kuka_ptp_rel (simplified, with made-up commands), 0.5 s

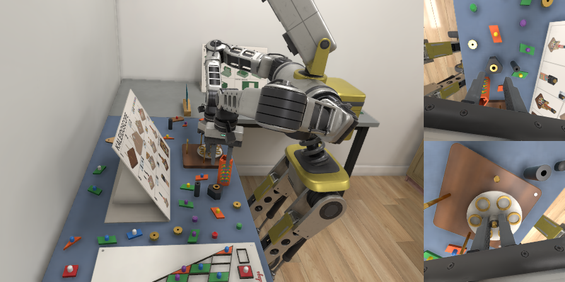R joints 96 42 -117 128 -101 69 -42, 316 -139 49, 0 1 -100, -77 -64 0, 16. L joints 117 37 -116 129 -78 70 -18, 321 116 151, 1 0 -100, 97 -23 1, 34. Torso joints 374. Base. Camera 489 899 675, -15 -86 -49, -99 12 9

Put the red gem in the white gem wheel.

R: PTP_REL {A1 0.20, A2 0.05, A3 0.17, A4 0.10, A5 0.27, A6 0.19, A7 -0.05}
R: GRIP(31.1)
L: PTP_REL {A1 -0.11, A2 0.21, A3 -0.16, A4 0.07, A5 -0.24, A6 -0.06, A7 -0.10}
